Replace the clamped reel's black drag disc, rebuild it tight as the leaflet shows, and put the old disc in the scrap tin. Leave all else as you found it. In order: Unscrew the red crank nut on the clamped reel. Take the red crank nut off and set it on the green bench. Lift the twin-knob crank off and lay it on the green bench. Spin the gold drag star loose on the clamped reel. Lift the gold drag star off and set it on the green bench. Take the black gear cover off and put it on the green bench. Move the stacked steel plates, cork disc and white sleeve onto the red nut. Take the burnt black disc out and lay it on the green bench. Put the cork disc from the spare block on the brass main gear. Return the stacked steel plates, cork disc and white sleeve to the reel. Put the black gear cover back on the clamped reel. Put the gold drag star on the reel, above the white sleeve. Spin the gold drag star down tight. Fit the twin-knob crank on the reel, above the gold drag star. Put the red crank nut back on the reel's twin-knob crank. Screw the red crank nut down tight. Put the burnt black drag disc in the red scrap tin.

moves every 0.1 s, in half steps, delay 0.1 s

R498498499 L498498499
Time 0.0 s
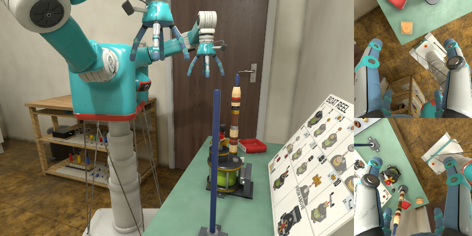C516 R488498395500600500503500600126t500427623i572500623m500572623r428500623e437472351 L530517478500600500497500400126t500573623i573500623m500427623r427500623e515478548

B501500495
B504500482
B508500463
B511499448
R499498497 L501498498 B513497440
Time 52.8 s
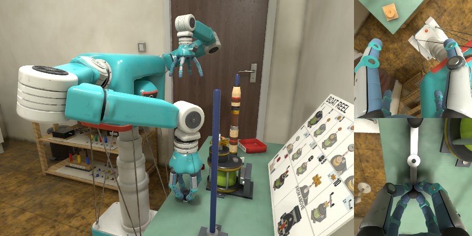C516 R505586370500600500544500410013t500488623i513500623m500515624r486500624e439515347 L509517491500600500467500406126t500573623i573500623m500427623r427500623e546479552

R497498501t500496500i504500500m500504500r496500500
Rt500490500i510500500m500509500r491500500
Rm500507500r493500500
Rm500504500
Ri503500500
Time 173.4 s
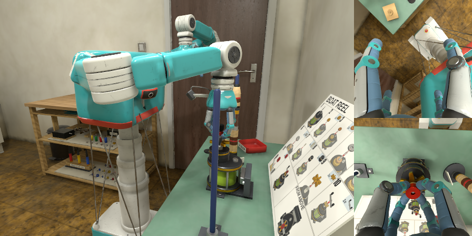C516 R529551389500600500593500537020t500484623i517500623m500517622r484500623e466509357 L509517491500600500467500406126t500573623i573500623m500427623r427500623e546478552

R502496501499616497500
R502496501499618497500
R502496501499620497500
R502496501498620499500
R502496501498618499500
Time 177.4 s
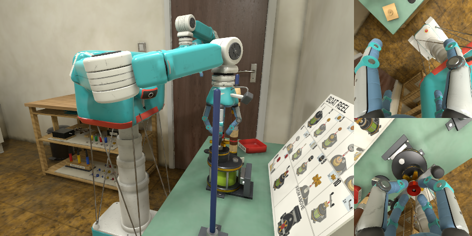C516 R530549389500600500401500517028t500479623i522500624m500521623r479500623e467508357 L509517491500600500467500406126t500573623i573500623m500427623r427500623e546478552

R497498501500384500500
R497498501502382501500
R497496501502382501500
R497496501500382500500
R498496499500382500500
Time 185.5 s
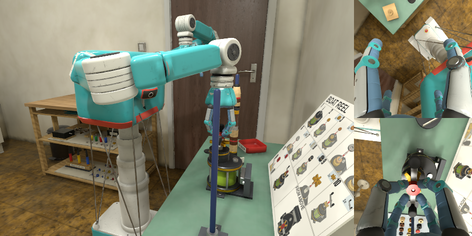C516 R529549389500600500560500420024t500480622i520500623m500518622r481500622e466509357 L509517491500600500467500406126t500573623i573500623m500427623r427500623e546478552

R497506501501386503500
R499504502502386501500t500504501i499500500m500501501r503500501
R497500501502386501500
R497498501500414500500t500504500m500501500r504500500
R499496502500460500500t500505497i491500496m500490496r509500496
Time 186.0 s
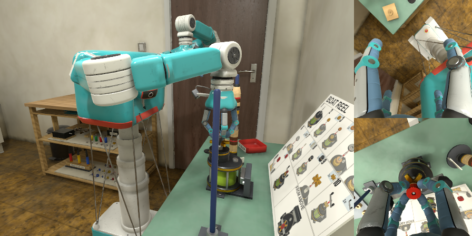C516 R529551389499600500599501512024t500483624i520500623m500520624r482500624e466509357 L509517491500600500467500406126t500573623i573500623m500427623r427500623e546478552

Rt500516490i474500485m500472484r525500484
Rt500521486i468500478m500466477r532500477
hold
Rt500521486i469500478m500467476r532500476
Rt500523484i466500474m500464472r535500472
Rt500526481i463500469m500461467r537500467
R499494502501512498500t500527480i462500467m500460465r539500465
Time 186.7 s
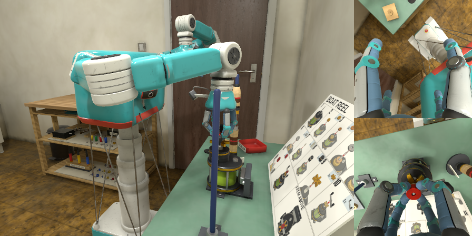C516 R529551389499600500598501521019t500485622i517500622m500518623r484500622e466510357 L509517491500600500467500406126t500573623i573500623m500427623r427500623e546478552

R499494502499556497500
R500494500498596499500r538501466
R500494500498610499500
R500494500498612499500
R501494498498614499500
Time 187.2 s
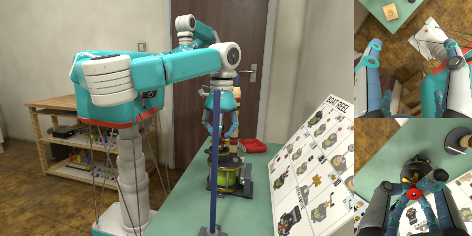C516 R529551389500600500593500463019t500486621i516500622m500518622r484500622e466510356 L509517491500600500467500406126t500573623i573500623m500427623r427500623e546478552

R501494498498616499500
R499494497498616499500
R499494497499614497500
R499494497498614499500t500526481i462501468r538501466
R497494496498614499500i462501468r538501466
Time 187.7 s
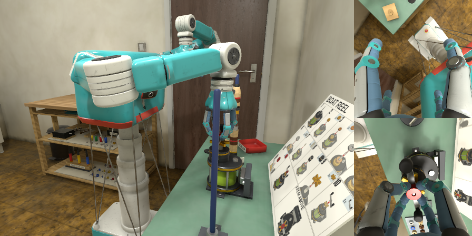C516 R529551389500600500511500401019t500486621i516500622m500518622r484500622e466510357 L509517491500600500467500406126t500573623i573500623m500427623r427500623e546478552

R497494496498614499500i462501468r538501466
R497494496498614499500i462501468r538501466
R497494496498614499500i462501468r538501466
R495494496498614499500i462501468m499460464r538502466
R495494497500614500500i462502468m499460464r538502465
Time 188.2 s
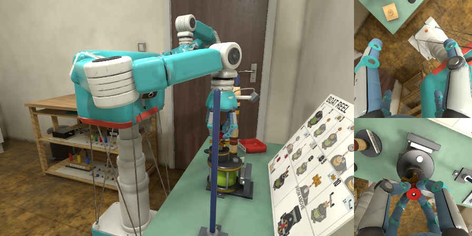C516 R530552389500600500418500442019t500486621i516500622m500518622r484500622e466511357 L509518491500600500467500406126t500573623i573500623m500427623r427500623e546478552

R496494498500614500500i462502468r538502465
R496494498498614499500i462502468m499460465r538502466
R496494500498614499500i462502468m499460465r538502466
R496492500500614500500i462502468m499460465r538502466
R496492500500614500500i462502468m499460465r538502466
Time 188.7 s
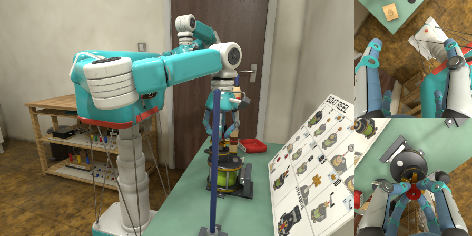C516 R530552389500600500410500544018t500485622i516500622m500517622r484500622e466511357 L509517491500600500467500406126t500573623i573500623m500427623r427500623e546478552

R496494500498614499500i462502469m499460465r538502466e500492500
R497492501498614499500i462502469m499460465r538502466
R497492501500614500500i462502469m499461465r538502466
R497494501500616500500i462502469m499461465r538502466
R497494501498618499500i462502468m499461465r538502465
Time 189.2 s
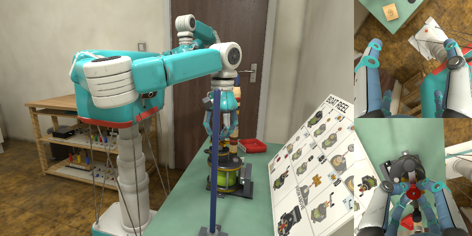C516 R530552389500600500494500600019t500485622i516500622m500517622r484500622e466511357 L509517491500600500467500406126t500573623i573500623m500427623r427500623e546478552

R496494505498602499500i461502467m499460465r536502467
R498494504500558500500i461502466m499460465r537502467
Rt500524482i461502467m499460465r536502469
R499494506501506498500i461502466m499460465r536503468
Ri461503466m499459463r537503468
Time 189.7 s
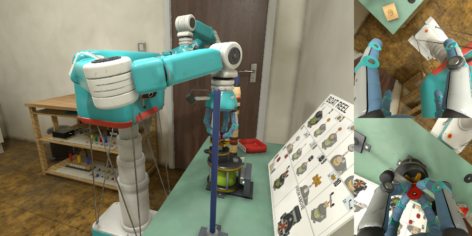C516 R529551388499600500558500581018t500486621i517500623m500518622r486500621e466511357 L509517491500600500467500406126t500573623i573500623m500427623r427500623e546478552

Ri461503466m499460464r537503468
Rt500518489i471502480m499470479r527502481
Rt500504498i492501497m500492497r507501497
R498492504t500499500i501500500m500501500r499500500
Rt500498500i502500500m500502500r498500500
hold
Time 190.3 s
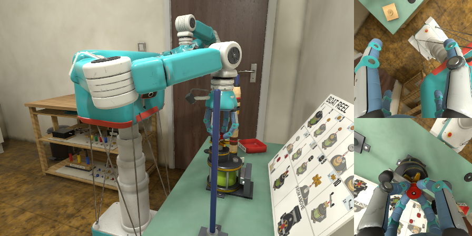C516 R530551389500600500559500580022t500484622i518500623m500519623r483500622e466511357 L509517491500600500467500406126t500573623i573500623m500427623r427500623e546478552

hold
Rt500501499r501500499
R499490502 L499502497t500494500i494500500m500506500r506500500
R499470502 L506518487500504500500t500488500i488500500m500512500r512500500
R494448495r502500499e497458496 L514536475500506500500t500488500i488500500m500512500r512500500
